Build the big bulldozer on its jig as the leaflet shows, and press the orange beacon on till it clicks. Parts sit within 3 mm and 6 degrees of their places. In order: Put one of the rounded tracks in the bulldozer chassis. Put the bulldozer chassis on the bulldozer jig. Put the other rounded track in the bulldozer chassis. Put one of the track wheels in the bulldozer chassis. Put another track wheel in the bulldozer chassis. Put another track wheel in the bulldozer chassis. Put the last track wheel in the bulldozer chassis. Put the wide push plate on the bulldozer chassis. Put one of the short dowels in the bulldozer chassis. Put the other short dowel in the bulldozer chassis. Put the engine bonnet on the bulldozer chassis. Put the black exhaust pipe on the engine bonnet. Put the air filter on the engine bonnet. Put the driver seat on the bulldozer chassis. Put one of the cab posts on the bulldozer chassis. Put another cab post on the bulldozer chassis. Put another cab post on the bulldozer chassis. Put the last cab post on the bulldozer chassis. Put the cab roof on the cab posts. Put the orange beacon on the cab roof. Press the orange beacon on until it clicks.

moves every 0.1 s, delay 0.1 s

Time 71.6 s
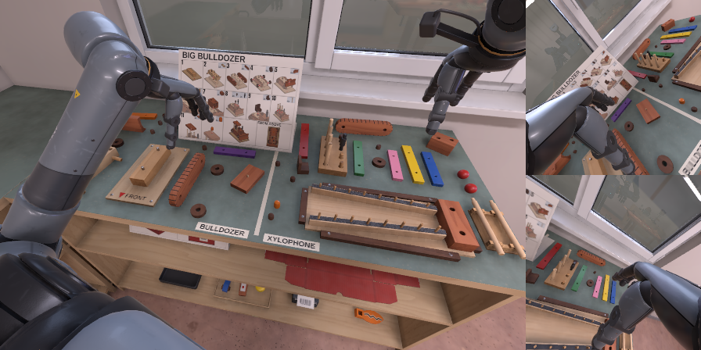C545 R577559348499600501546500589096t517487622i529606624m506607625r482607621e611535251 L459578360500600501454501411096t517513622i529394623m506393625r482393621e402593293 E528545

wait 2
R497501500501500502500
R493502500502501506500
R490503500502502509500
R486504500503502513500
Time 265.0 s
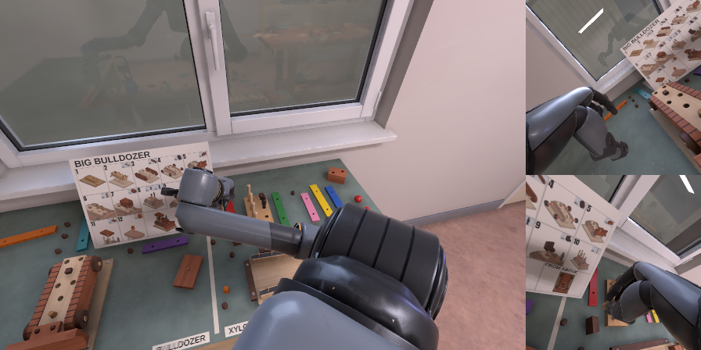C542 R462639364502600502517498599002t517537623i524555624m506555624r487542557e540615315 L337637293492594533523534409035t517489623i527419625m506456575r487459567e411603195 E442542

R452500472500486500500
R452500472501486500500
R452500472501486501500e470500505
R452500471500486501500e469499504
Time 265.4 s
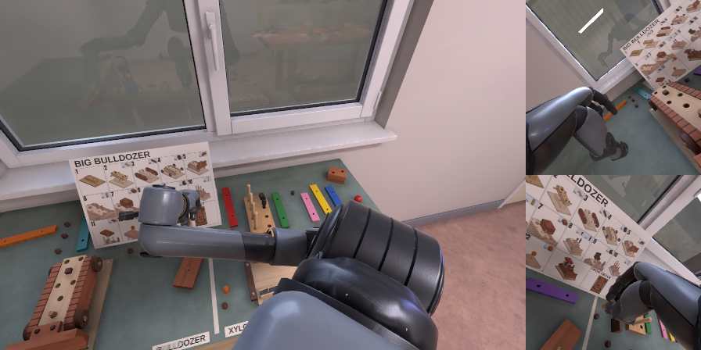C542 R441639351502600504495496600002t517537623i524555624m506555624r487542557e527616317 L337637293492594533523534409035t517489623i527419625m506456575r487459567e411603195 E442542

R453500472500486500500e467498502
R452500472500486500500
R452500472500486501500
R452500472501486501500
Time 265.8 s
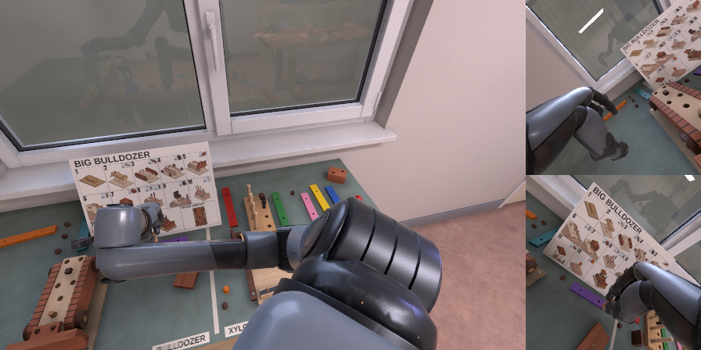C542 R419639339502600505474496597002t517537623i524555624m506555624r487542557e511615317 L337637293492594533523534409035t517489623i527419625m506456575r487459567e411603195 E442542

R453500472501486500500
R453500472500486501500e466491496
R452500472500485501500e467490496
R452501472501486501500e466489493
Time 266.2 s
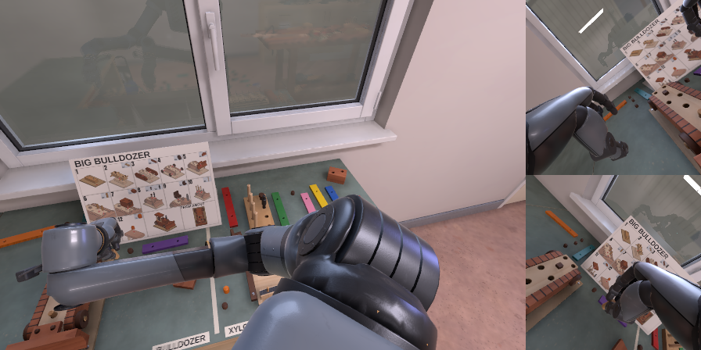C542 R398639326501600506454495589002t517537623i524555624m506555624r487542557e496612315 L337637293492594533523534409035t517489623i527419625m506456575r487459567e411603195 E442542

R453502472501486501500
R457505474500487501500
R463510478500489501500
R471516483500491501500t501514495m500492496r500501499
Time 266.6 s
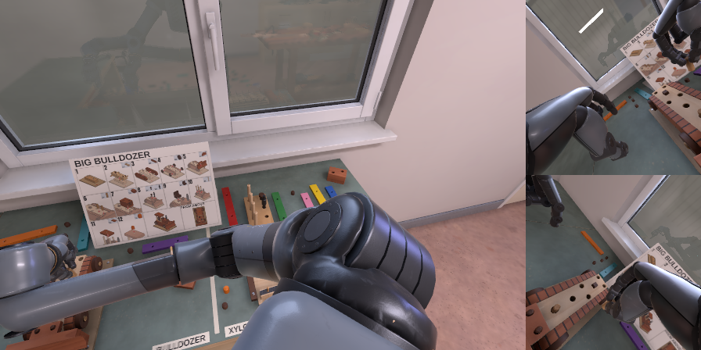C542 R378641314499600508437494578002t517537623i524555624m506555624r487542557e482606309 L337637293492594533523534409035t517489623i527419625m506456575r487459567e411603195 E442542

R479522487499493501500e487491497
R487523492499496501500e492492502
R495520498e497497500
R499514500
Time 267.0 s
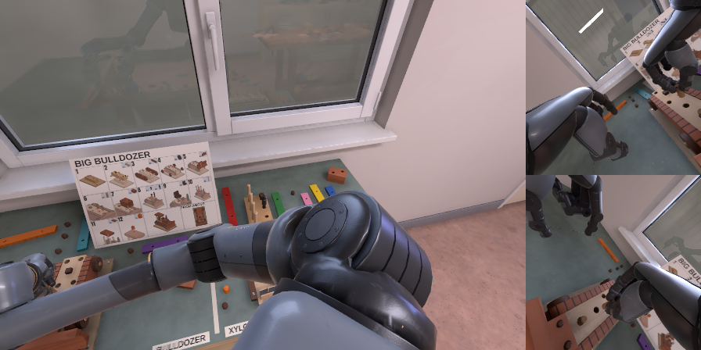C542 R370649310498600508431493572002t517537623i524555624m506555624r486543556e477603308 L337637293492594533523534409035t517489623i527419625m506456575r487459567e411603195 E442542

hold
R501501500
hold
hold
